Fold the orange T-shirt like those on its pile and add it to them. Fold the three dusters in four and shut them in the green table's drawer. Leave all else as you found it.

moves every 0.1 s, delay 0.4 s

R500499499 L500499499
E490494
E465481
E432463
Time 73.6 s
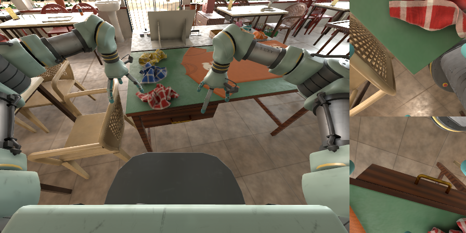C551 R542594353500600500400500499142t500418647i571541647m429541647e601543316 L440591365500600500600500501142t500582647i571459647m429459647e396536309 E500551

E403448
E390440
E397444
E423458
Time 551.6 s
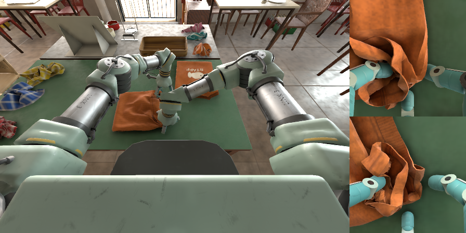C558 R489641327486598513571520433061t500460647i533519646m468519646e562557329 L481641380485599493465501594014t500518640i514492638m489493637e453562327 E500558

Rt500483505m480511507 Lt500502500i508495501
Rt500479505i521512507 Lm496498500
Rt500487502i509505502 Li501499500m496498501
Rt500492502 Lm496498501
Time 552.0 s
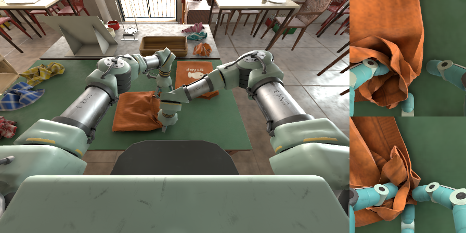C558 R489641327486598514571520433014t500479641i511506638m490506638e562557329 L481641380484599493465501594058t500538647i533481647m470482646e453562327 E500558

Rt500503500i497498500m503498500 Lt500498500i496502500m500501501
R500500500t500517496i484491495m517491495 L499500497i495503499m501501500
Rt500530490i471483486m530483486 Lt500498500i495503499
Rt500533486i465480479m535480479 Lt500496499i496502498m504502499
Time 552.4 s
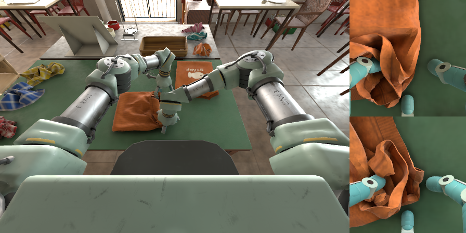C558 R489641327486598513571520433060t500457647i531518646m469518646e562557329 L481641380485599493465501594062t500538647i537479647m468481646e453562327 E500558

R499499499t500493503i512507505m487507505 Lt500492498i491505498m510506498
Rt500482508 L499500497t500485495i482510494m519511494
Rt500479508i526516511m474517511 Lt500477491i472516487m528516486
Rt500487503i511507503m489507503 L499499497t500505502i504498502m494496502
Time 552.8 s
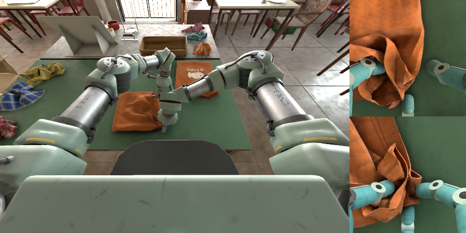C558 R489641327486598514571520433017t500478642i512507639m489507639e562557329 L481641380485599493465501594057t500536647i532481647m469482646e453562327 E500558

Ri503502501m497502501
Rt500497499 Lt500516506i520488508m478487509
Rt500500498i499500500 Li510494503m490494503
Rt500502498m501500500 Li506497501
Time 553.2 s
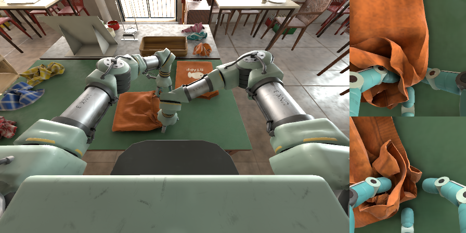C558 R489641327486598514571520433051t500465648i529516647m472516647e562557329 L481641380485599493465501594013t500517640i512493639m490494638e453562327 E500558

Rt500504499i498500500
Rt500505500 Lm496498502
Rt500505500i498500500m502500500
Ri498500500 Li501500501m495498502
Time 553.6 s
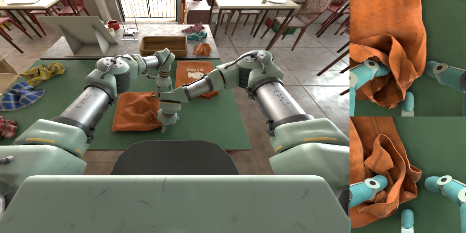C558 R489641327486598514571520433055t500462647i530517647m471516647e562557329 L480641380485599493465501594050t500533647i530483647m473484646e452562327 E500558

Li500500501
Rt500502499i496498499m504498499 Lt500498499i499501499m500501500
R500501499t500510497i487493495m513493495 Lt500492498i491505497m508505498
Rt500518494i478487490m522487490 Lt500486496i483510494m516510494
Rt500520493i476486488m524486488 Lt500481493i476514490m524514489
Rt500493503i509505504m492505504 Lt500504502i503498502m494496502
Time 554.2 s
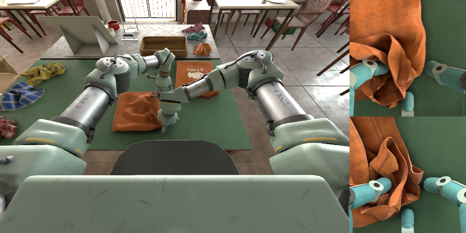C558 R489641327486598513571520433049t500467647i528516647m471516647e562557329 L480641380485599493465501594051t500534647i531482647m473484646e452562327 E500558

Rt500489505i516509508m485509508 Lt500508504i509495505m488493505
R499499499t500487505i519511508m482511508 L499499498i514491507m482490508
Rt500493503i507504503m493504503 L499499498i507496502m493496502
Rt500495502 Li504497501
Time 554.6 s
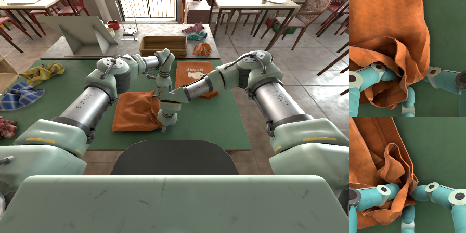C558 R489641327486598513571520433008t500483641i509505639m491505639e561558329 L481641380485599493465501594013t500517642i513493641m490494640e452562327 E500558

R500500500 Lm497498501
Rt500499500 Li502499501
Rt500505498i497498499m503498499 Lt500497499i498502499m501500500
Rt500512496i490494496m510494496 L499500497t500491497i489507496m509505497
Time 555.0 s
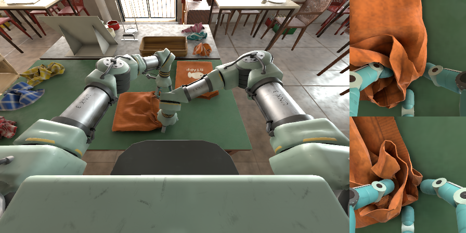C558 R489641327486598514571520433040t500470647i524514646m476514646e561557329 L480641380484599493465501594039t500528647i525486647m477487646e452562327 E500558

Rt500518493i482489491m519489491 Lt500484494i480512491m517510492
Rt500519492i480488489m521488489 Lt500482492i478513488m521513489
Rt500511496i488493494m512493494 Lt500492497i490506496m510506496
Rt500503501i498499501m502499501 Lt500503503i504498504m496498504
Rt500500502i501501503m498501503 Lt500505504i506496505m494496505
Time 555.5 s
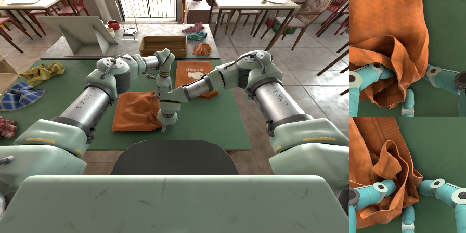C558 R489641327486598513571520433029t500476645i519511645m481511645e561557329 L480641380485599493465501594030t500523645i520488645m480488645e452562327 E500558

R500499499t500499501i502501502m498501502 Lt500505503
Rt500497501i505503502m495502502 Lt500505502i505496503m495496503
Rt500494502i508504503m491504503 Lt500506502i506496502m494496502
Rt500494503i508505504m491505504 Lt500506502i506496502
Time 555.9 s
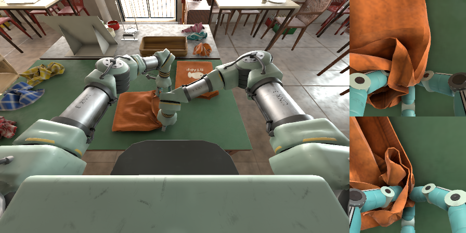C558 R489641327486598514571520433009t500484643i510506641m491506641e561557329 L480641380484599493465501594011t500515643i511494642m489494642e452562327 E500558

Rt500494502 Li505497502
Li504498502m497498501
Rt500502499i497498499m503498499 Lt500497499i499501500m501501500
Rt500509497i491494496m510494496 L499500498t500491497i491505496m509505497
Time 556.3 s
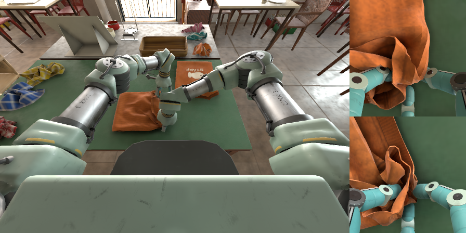C558 R489641327486598513571520433021t500480645i516509644m485509645e561558329 L480641380484599493465501594025t500521646i517490645m482490646e452562327 E500558

R499500499t500514494i484490491m517490491 Lt500484493i482510490m517510491
Rt500514494i483490490m517490490 Lt500483492i480512488m520512488
Rt500508497i492495496m508495496 Lt500506503i507496504m493496504
Rt500503500i498499500m502499500 Lt500512506i511493507m488492507
Rt500508497i492495496m507495496 Lt500504503i503498503m498497503
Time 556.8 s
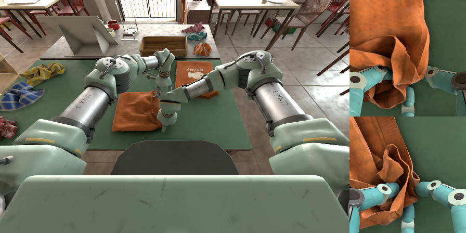C558 R489641327486598514571520433022t500480645i516509645m484509645e561557329 L480641380484599493465501594024t500521646i518490645m483490645e452562327 E500558

Rt500510496i490494494m510494494 Lt500492497i491505496m510505495
Rt500512495i488493493m512492493 Lt500483492i482510490m518510490
Rt500517491i481489487m519489487 Lt500480489i476513484m524514484
Rt500521488i477486483m523486482
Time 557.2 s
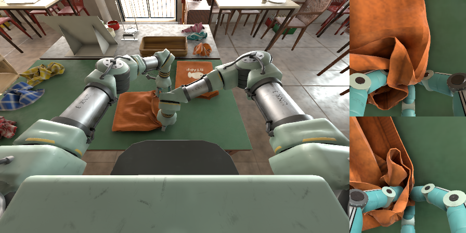C558 R488641327486598514571520433008t500485644i510506642m491506643e561558329 L480642380484599493465501594017t500518646i514492645m486492645e452562327 E500558

Rt500525484i473484477m527484476 Lt500480487i472515477m527514478
R500500499i472483476m527483476 L499499498t500479486i471515476m527515477
Rt500525484 Lm528515476
Lt500479485i471516475
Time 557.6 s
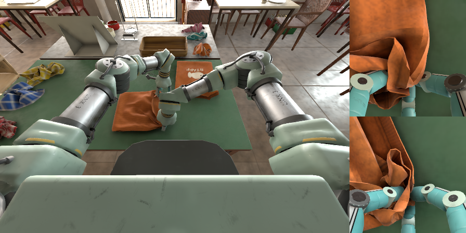C558 R488641327486598514571520433006t500487644i509506643m492506643e561558329 L480642380484599493465501594004t500510643i510496643m492497642e452562327 E500558

Rm528483475 Lt500479486
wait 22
R500496499 L500495498
R500491499 L500491498
R500484499 L499484498
R500479498 L499479498
R499476498 L499475498t500479486
R498475498 L498474498i470516475
R497474498 L497474498
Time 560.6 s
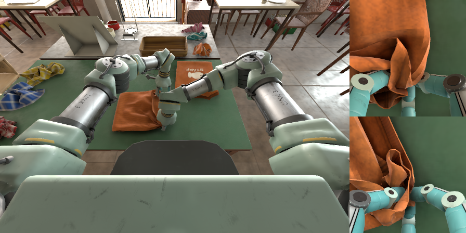C558 R488641327486598514571520433005t500488644i508505643m492506643e561557329 L480641380484599493465501594002t500509642i510496643m493497642e451562327 E500558

R497475498 L496474499
R496474498 L496474499
R496475498 L495475499
R496478498 L496478498
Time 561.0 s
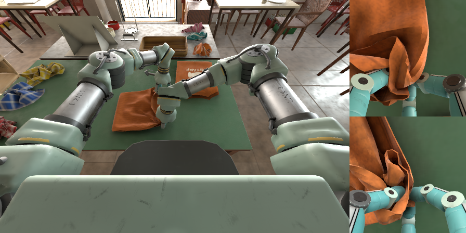C558 R488634327486598514571520433005t500488644i508505643m492506643e561552329 L480634379484599493465501594001t500509642i510496643m493498642e449557328 E500558

R497483498 L496483498
L498489498
R499494499
hold
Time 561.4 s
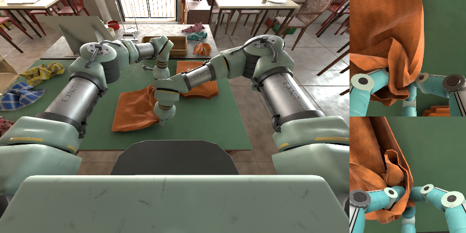C558 R487626327486598514571520433005t500488644i508505643m492506643e561547329 L478626380485599493465501594001t500508642i510496643m493499642e447552328 E500558

hold
hold
hold
L500498498
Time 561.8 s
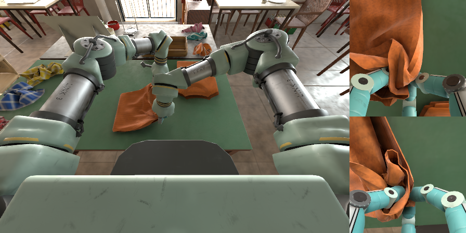C558 R486622327486598514571520433005t500488644i508505642m492506643e560544329 L478622380485599493465501594001t500508642i510496643m493499642e445549328 E500558

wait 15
R498494498 L498493498501500499500
R495488498 L495487498502500499500
R491479498501500501500 L491478499503501497500
R488473497501501501500 L489473498503501496500
R487469497501501502500 L489469498504502495500
R488468497501501502500 L489467498504501495500
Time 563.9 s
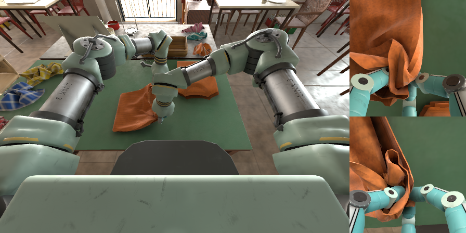C558 R486622327486598513571520433005t500488644i508505642m492506643e560544329 L477622380485599493465501594001t500508642i510496643m493499642e445549328 E500558

R489466497501501502500 L490466498504502496500
R491466497501501502500 L492466498504501496500
R493466497501502501500 L494466497504502495500
R495467497501502502500 L496466498504501495500
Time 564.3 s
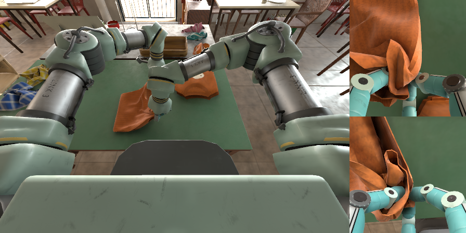C558 R482615326485598514571521432005t500488644i508505642m492506643e558539329 L475615380488599496466499594001t500508642i510496643m493499642e437543327 E500558

R497466497502502502500t500525483 L498466498504502495500
R499466496502502502500 L500465498504502496500
R500465496502502502500 L500465498504502496500
R500466496502502503500 L501465497504502496500
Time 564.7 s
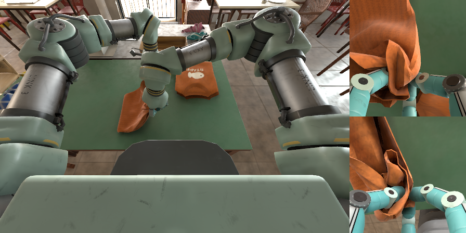C558 R479604326483597516569523432005t500487644i508505642m492506643e557532328 L472604380493600501467496594001t500508642i510496643m493499642e429537326 E500558

R500466497502502503500 L501465497505501496500
R500465497502502503500 L501465497505502496500
R501465496501502503500 L502465497505502496500
R501464496501502503500 L503465497504502495500
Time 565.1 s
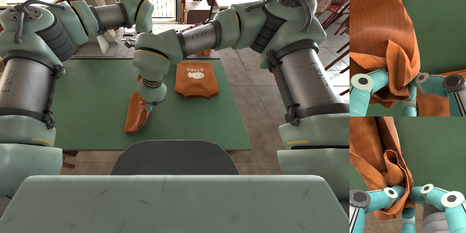C558 R478593325482597518567526430005t500487644i508505642m493506643e557526327 L471593380499600506469494595001t500508642i510496643m493499642e425531324 E500558

R501465495501502503500 L504465497504502495500
R501466496502502503500 L505465497504502496500
R500470496 L505470497504501497500
R501476497501502502500 L505476497504501497500
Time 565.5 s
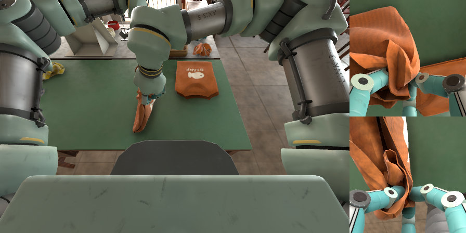C558 R478582325479595521564530430005t500487644i508505642m493506643e559519325 L472582379503599511471490595001t500508642i510495643m493499642e421526321 E500558

R501484497501501501500 L504485497
R501492498
hold
L501498499
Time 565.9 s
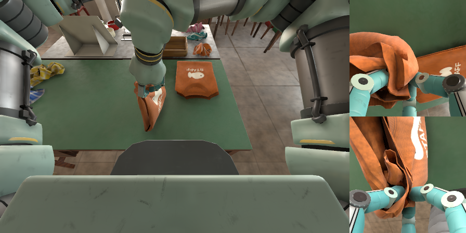C558 R478572324476594523562533429005t500487644i508505642m493506643e560513322 L473572379508598516472487595001t500508642i510495643m493499642e419521319 E500558

hold
hold
hold
hold
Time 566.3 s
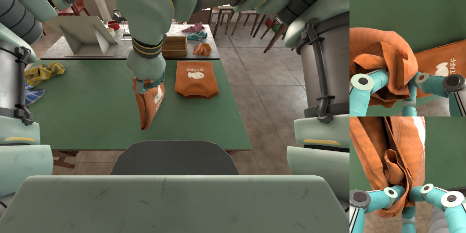C558 R478568324476594524561534428005t500487644i508505642m493506643e561511322 L474568379510598518472486595001t500508642i510495643m493499642e418519318 E500558

R501498498
hold
hold
hold
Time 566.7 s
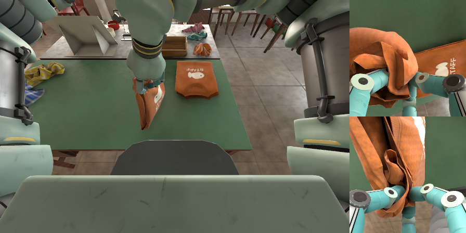C558 R478568324476594524561534428005t500487644i508505642m493506643e561511322 L474568379510598518472486595001t500508642i510495643m493499642e418519318 E500558

hold
R501498498
R501494498e501494499 L501494499e503500503
R501487498e501487499 L501486499e503492503
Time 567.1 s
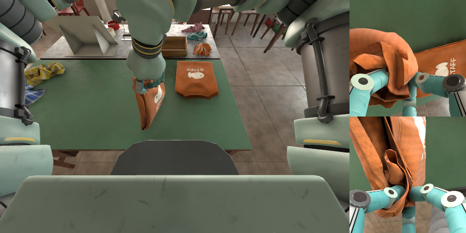C558 R478568324476594524561534428005t500487644i508505642m493506643e561511322 L474568379510598518472486595001t500508642i510495643m493499642e418519318 E500558

R501477498e501478499 L501476499e504482502
R501468498e501473499 L500468498e505474501
R501468498e501473500 L500468498e504473501
R501469498e501474501 L500469498e504473502
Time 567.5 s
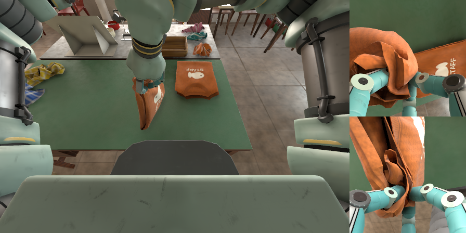C558 R478568323476594524561534428005t500487644i508505642m493506643e561511321 L474568379510598518472486595001t500508642i510495643m493499642e418520318 E500558

R501470499e501474501 L501470499e504473502
R501471499e501474501 L501471499e504474502
R501472499e501475501 L501472499e504475502
R501475498e501477502 L501474498e503477502
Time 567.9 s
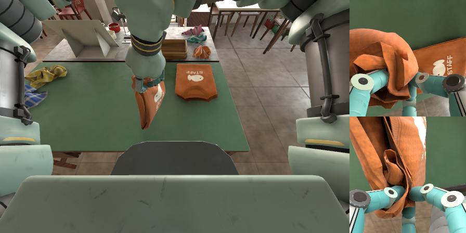C558 R478566323476594524561534428005t500487644i508505642m493506643e561509320 L474566379510598518472486595001t500508642i510495643m493499642e418519318 E500558

R501479498e501480503 L501479498e502479503
hold
hold
hold
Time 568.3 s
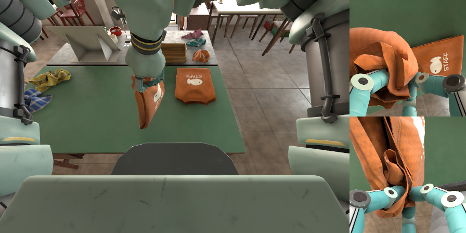C558 R478566323476594524561534428005t500487644i508505642m493506643e561509320 L474566379510598518472486595001t500508642i510495643m493499642e419519318 E500558

hold
hold
hold
hold
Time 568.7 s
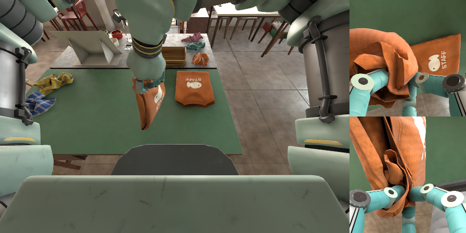C558 R478568323476594524561534428005t500487644i508505642m493506643e561510321 L474568379510598518472486595001t500508642i510495643m493499642e418520319 E500558

hold
hold
hold
hold
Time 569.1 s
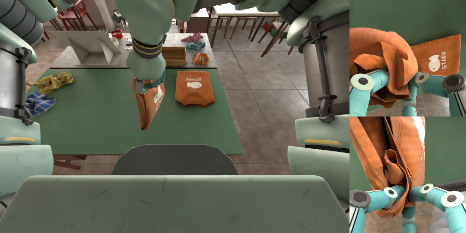C558 R478568323476594524561534428005t500487644i508505642m493506643e561510321 L474568378510598518472486595001t500508642i510495643m493499642e418520318 E500558

B499496500
B499490500
B498483500
B496477500
B495470500
B495463500
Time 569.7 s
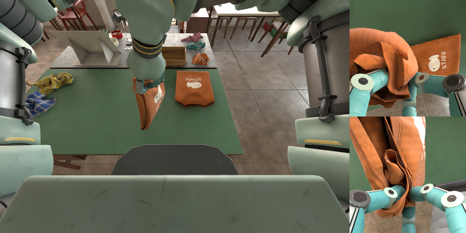C558 R478568323476594524561534428005t500487644i508505642m493506643e561510321 L474568378510598518472486595001t500508642i510495643m493499642e419520318 E500558

B494458500
B493453500
B492448500
B491443500
